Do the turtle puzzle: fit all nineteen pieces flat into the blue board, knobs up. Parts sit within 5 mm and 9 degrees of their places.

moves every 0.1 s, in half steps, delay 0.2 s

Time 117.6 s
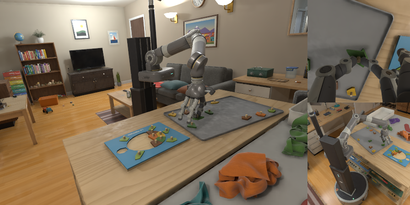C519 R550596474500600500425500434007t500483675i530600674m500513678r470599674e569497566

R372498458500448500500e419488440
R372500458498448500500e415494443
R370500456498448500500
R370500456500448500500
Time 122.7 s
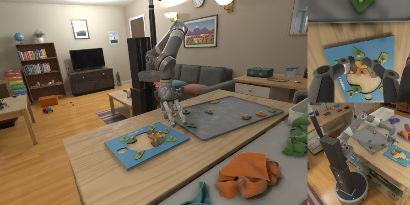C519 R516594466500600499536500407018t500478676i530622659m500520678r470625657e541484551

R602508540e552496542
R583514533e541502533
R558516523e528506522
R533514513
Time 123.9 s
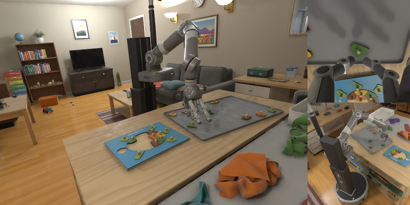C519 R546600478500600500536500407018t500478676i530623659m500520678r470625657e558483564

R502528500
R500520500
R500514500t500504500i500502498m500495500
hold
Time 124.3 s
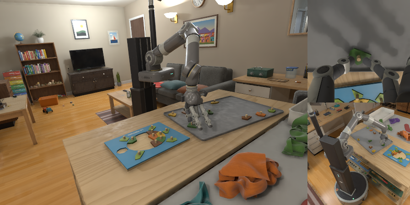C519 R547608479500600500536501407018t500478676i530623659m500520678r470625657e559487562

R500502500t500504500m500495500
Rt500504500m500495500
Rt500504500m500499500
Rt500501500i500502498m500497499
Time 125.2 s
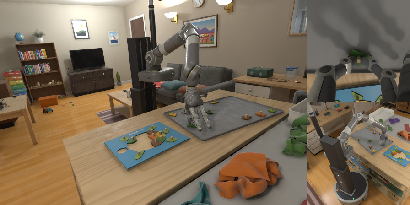C519 R547608479500600500536500407007t500483675i530616665m500513678r470620661e559488562

R467458491500530500500i500496503r500492506e496488504
R451464484500544500500t500508497i500492505r500492505e492496495
R436474481500556500500i500493504r500492505e489506485
R430484480500562500500i500497502r500494504e488516479
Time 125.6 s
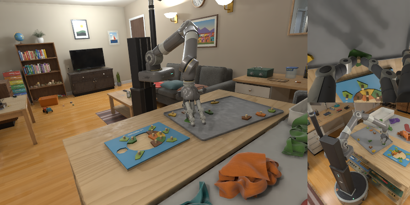C519 R542599477500600500519500402007t500483675i530610669m500513677r470611668e559484563

R428492478500564500500i500497501r500493504e488522475
R428498478500566500500
R428500480500566500500r500498501
R428500480500564500500i500496502r500498501
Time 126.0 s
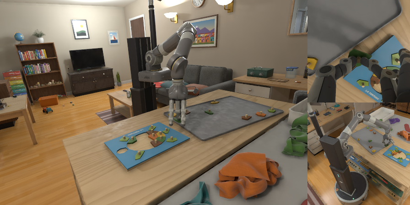C519 R526596473500600500471500404007t500483675i530603673m500513677r470602674e556487559

R428500478498564500500i500495502
R426502480498564500500e480534470
R428500480500564500500i500496502e477538468
R428498480500564500500
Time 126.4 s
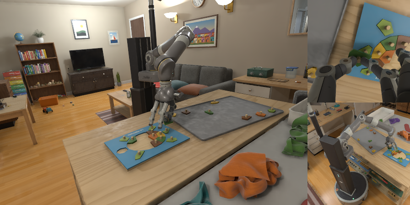C519 R510596468500600500428500430007t500483675i530597675m500513677r470599675e552493552

R428500478498564500500
R428504480498564500500
R430506480500562500500
R434510481500560500500
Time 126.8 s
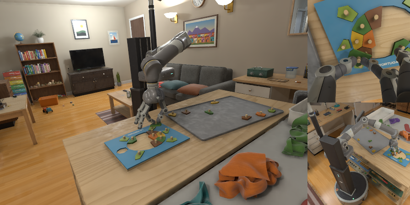C519 R494596463500600500404500474007t500483675i530595676m500513677r470599675e545501545

R445514484498550500500e470540474
R463516489498534500500e481534483
R479514494498520500500e487520489
Re496504496
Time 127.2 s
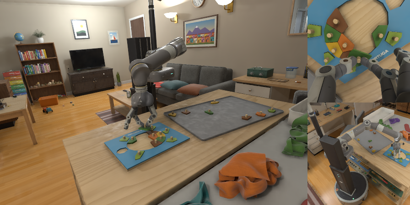C519 R481599459500600500401500515007t500483675i530595677m500513677r470599675e537509539

R498500500
hold
hold
hold
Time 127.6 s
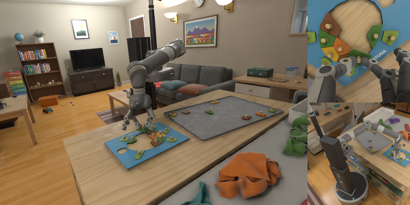C519 R479600459500600500402500521007t500483675i530595677m500513677r470599675e535511537

hold
R500498502
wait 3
R498512498502502500500
R498524496502504500500
R498526496
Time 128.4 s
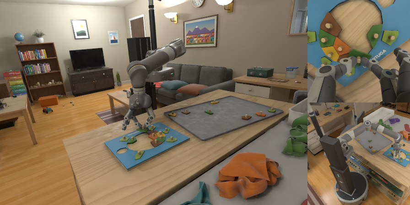C519 R479600459500600500402500521007t500483675i530595677m500513677r470599675e536511538

R500520500
R500514502498500500500
R500510500
R502510502
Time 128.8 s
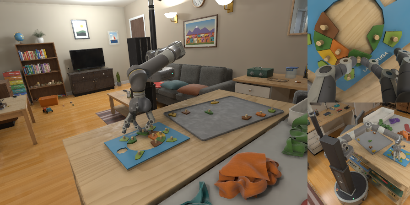C519 R479605458500600501403500523007t500483675i530595677m500513677r470599675e534514536

R502508504
R502506504500502500500
R500506502
hold
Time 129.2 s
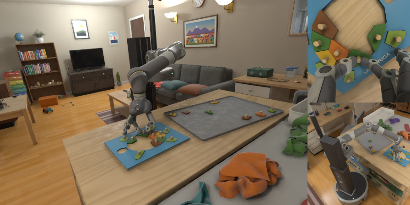C519 R479607459500600500403500523007t500483675i530595677m500513677r470599675e535515537

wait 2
Rt500504499m500493498
Rt500500499m500499500
Rt500498500m500501500
Rt500498500m500502500
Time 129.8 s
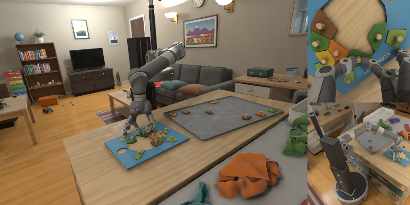C519 R479608459500600500403500523008t500483675i530595677m500514678r470599675e535516537

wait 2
R500490500t500497500m500503500
R500474500
R510460503t500498500i500510495m500503500r500508495
R531452508i500517491m500502500r500515491
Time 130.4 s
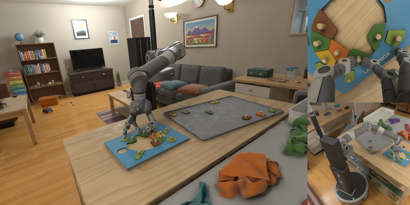C519 R479607459500600500403500523014t500480675i530595677m500517678r470599675e535515537

R559456513i500521487r500519487e546478526
R592464521500498502500t500499500i500518487m500501500r500514490
R615474527i500512491r500511491
R627484530502498500500i500508493
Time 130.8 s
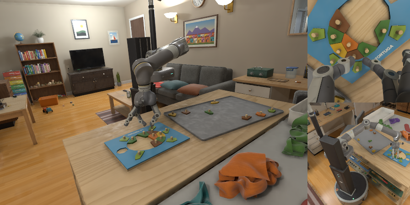C519 R488597461500600499403500524018t500479675i530613666m500519678r470615665e541509540

R629492530r500504496e575496556
R629498530502498500500r500502498e571504557
R633500530502496500500e563502557
R631500530i500503497e557504558
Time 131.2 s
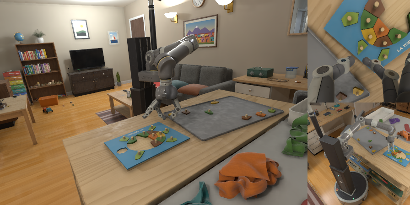C519 R516594468500600499403500522019t500478675i530620661m500520678r470623658e559506553

R631500530i500503497e553506558
R631500530500498500500i500506495e546506552
R631500530500496498500e542510553
R629500530i500505496e536512547
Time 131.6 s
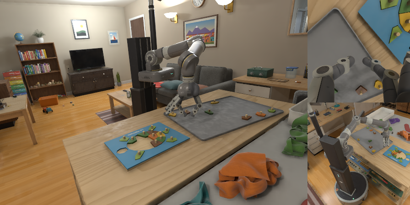C519 R546594474499600500402500521019t500478675i530618663m500520678r470624657e572507566

R629500530502498500500i500503497e532518544
R631500530
R631500530500498498500
R629500530500496498500
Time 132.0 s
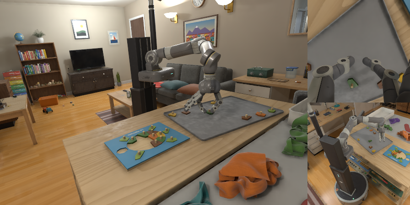C519 R575594481499600500402499519019t500478675i530624658m500520678r470624657e581510577

R629502530
R631504530e511528513
R627506528500498498500e506532504
R619508527
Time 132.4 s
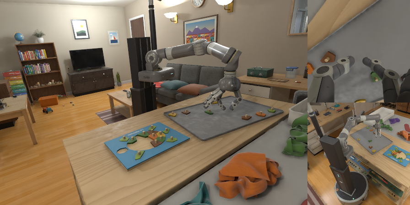C519 R604594488499600500402499517019t500478675i530625657m500520678r470624657e585514583

R598514522500498498500
R567518515
R537514507
R514506501
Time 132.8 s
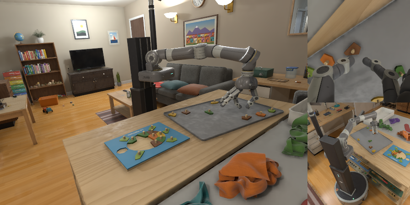C519 R628597493498600500401498516019t500478675i530625657m500520678r470624657e585521582

hold
hold
R500500500
hold
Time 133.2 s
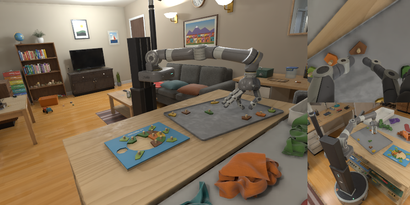C519 R631598494500600500401499516019t500478675i530625657m500520678r470624657e585523580

hold
R500498498
hold
R500500498
hold
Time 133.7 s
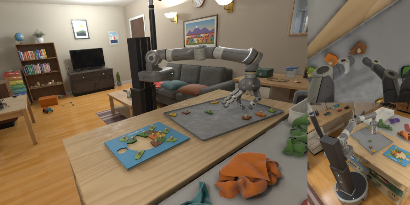C519 R631598494500600500401500516019t500478675i530625657m500520678r470624657e585523580

hold
R500522494
R497542488
R497546488
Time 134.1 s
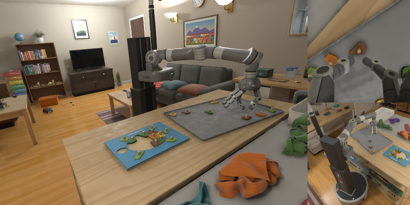C519 R631598494500600500401500516019t500478675i530625657m500520678r470624657e584523580

R500532494m500499500
R498522498t500503499i500498502m500495498r500499501
R500516500t500503500i500500501m500497500r500501500
R502510500t500504500m500496500
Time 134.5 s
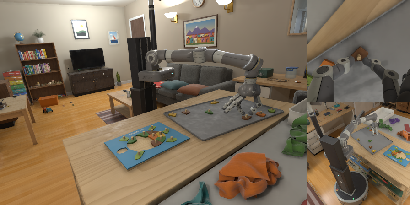C519 R631607491500600500401500516019t500478675i530625657m500520678r470624657e583527577

Rt500503501m500497501
R500502500t500504501m500496501
Rt500504500i500501499m500495500
Rt500502499m500496498r500499501
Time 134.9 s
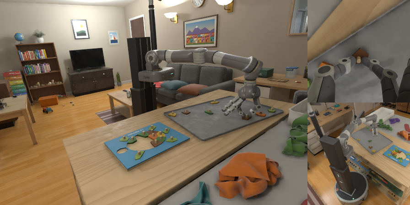C519 R631609491500600500401500516011t500481676i530623658m500515678r470625657e583529577

Rt500505498i500499501m500491496r500496504
R500500502t500508496i500494505m500486493r500493506
R500488502i500491507r500492507
R496472500500498500500t500509496i500491507m500485494r500490508
R479460494500492500500i500492506r500493505e505482510
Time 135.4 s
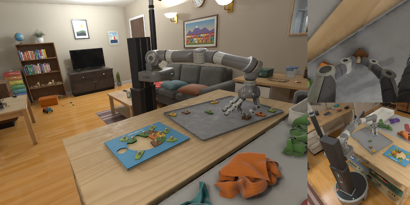C519 R631609492500600500401500516008t500483676i530621660m500513678r470621660e583529577

R459456489500486500500t500509497i500492505r500494504e507474511
R430460482500476500500i500493505m500486494
R404468476500466500500i500494504r500495503
R385478471500462502500i500495503r500494503
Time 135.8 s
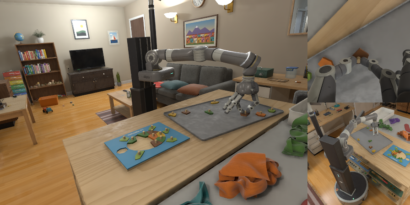C519 R626601490500600500401500510007t500483675i530610669m500513678r470610669e584524579

R377488468500460502500i500499500r500494503
R377494468502458502500i500499500r500495503e482466481
R375496468500456502500i500498501r500494503e480470474
R377500468500458502500i500495502e473468468
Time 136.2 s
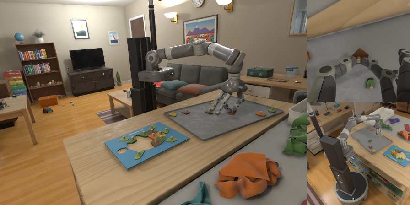C519 R603596484501600500402501482007t500483675i530604673m500513678r470603672e583513580

R377498468500458502500e467466461
R377500468500458502500i500496502r500497501e462470457
R377500468500458502500i500495502r500497501e458472455
R377498468500458502500e452472452
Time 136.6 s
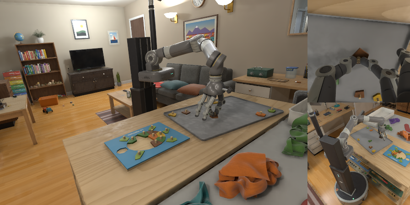C519 R575596477501600500413501450007t500483675i530599674m500513678r470598675e577506573

R377498468500458500500e448476450
R377500470500458500500
R379500468500458500500
R377500468500458502500
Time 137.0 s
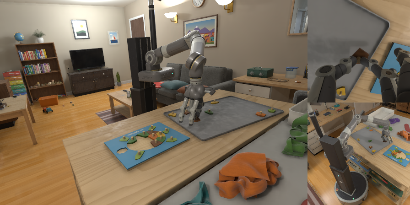C519 R547596470500600500434500425007t500483675i530595676m500513678r470595676e567500563

R377498468500458502500
R379498470500458500500e426494452
R377498468498458500500e424500454
R377502468498458500500
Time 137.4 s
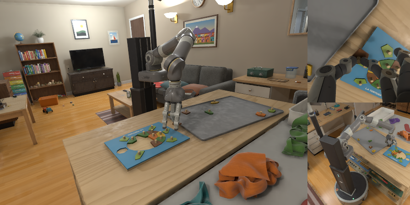C519 R520596463500600501462501407007t500483675i530595676m500513678r470595676e551495551

R377502468500458500500
R383506469500460500500
R396510474498464500500
R422516480498474500500
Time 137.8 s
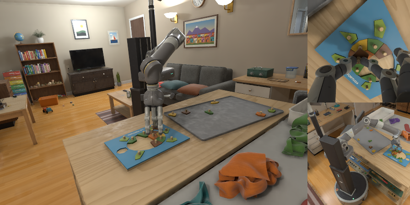C519 R493597456500600501495501400007t500483675i530595676m500513678r470595676e531496540

R449518488498482500500
R475512494
hold
hold
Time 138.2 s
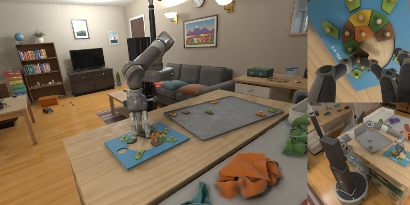C519 R475600451501600501516501401007t500483675i530595676m500513678r470595676e516500535

hold
R502512498500502502500
R504522496500504500500e506522494
R504524496500504500500
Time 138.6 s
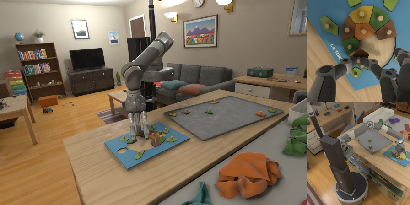C519 R474600451500600500517500401007t500483675i530595676m500513678r470595676e516500535

R500520500
R498514502
R498512502
R500510500
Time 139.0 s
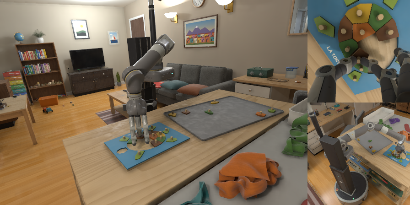C519 R474605450500600500515500401007t500483675i530595676m500513678r470595676e517504534

R498508502
R498506502
R498506502
hold
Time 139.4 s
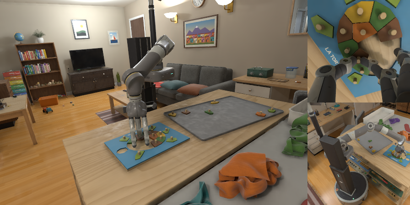C519 R474607450500600500515500401007t500483675i530595676m500513678r470595676e517505533

hold
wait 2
Rt500507497m500490496
Rt500502499m500496499
Rt500499500m500501500
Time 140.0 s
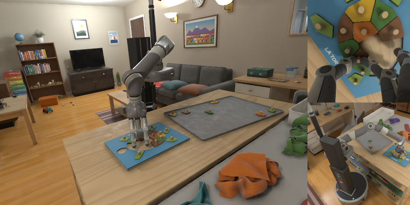C519 R474608451500600500515500401007t500483675i530595676m500513678r470595676e516505533

Rt500498500m500502500
Rt500498500
hold
R500498500t500497500m500503500
R500482500t500496500
R502466504500502500500t500498500i500509496m500503500r500509496
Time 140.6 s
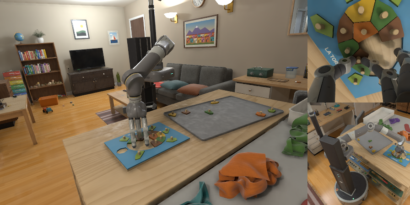C519 R474608451500600500515500401012t500481676i530595676m500516678r470595676e516505533

R511456517500510500500i500517491m500502500r500519490
R523454534500522500500i500517490m500502500r500519489
R541458557500538500500i500516489r500515490
R557468582502552500500i500514490r500510492e586448549
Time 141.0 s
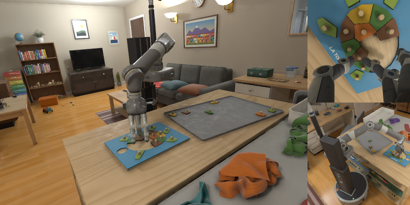C519 R475602452500600500511500401018t500478676i530603672m500519678r470604672e518500535

R566478595502560500500i500511492r500509492e599456560
R568486601502566500500i500506495r500505496e600464566
R569494605502566500500r500503497e598474570
R569500605502566500500i500501499r500505496
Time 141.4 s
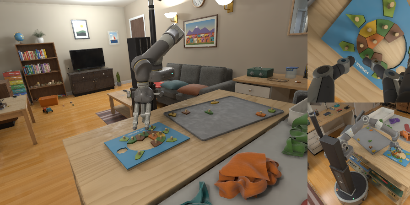C519 R486595469500600499475499403019t500478676i530622659m500520678r470619662e536489546

R570502603504568500500i500503497
R572502603504568500500e587500581
R570502603502566500500r500501499e587510589
R570504603502564500500
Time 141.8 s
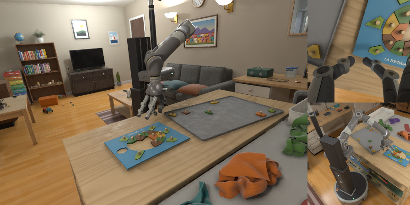C519 R501594491500600499430499429019t500478676i530622659m500520678r470623658e557483562

R566508599504562500500
R559512590504558500500
R545518567502544500500i500504496
R529518542502528500500e534530543
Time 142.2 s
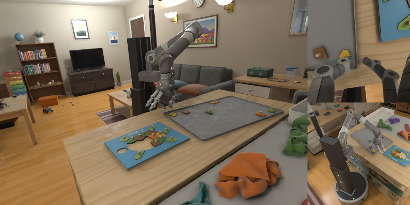C519 R517595514500600499404500471019t500478676i530622659m500520678r470624657e575485584

R514512519502514500500e518520519
hold
hold
R500500500
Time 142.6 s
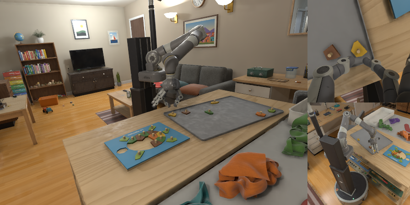C519 R524598524500600499400500495019t500478676i530622659m500520678r470624657e583491595

hold
hold
R502524494
R501544490
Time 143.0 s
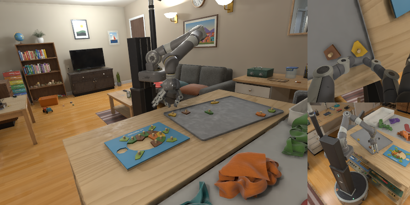C519 R524598525500600500400500495019t500478676i530622659m500520678r470624657e582491594

R501544490
R500534496i500502498m500499500
R500524500i500504496
R500516500t500504500i500503497m500496500
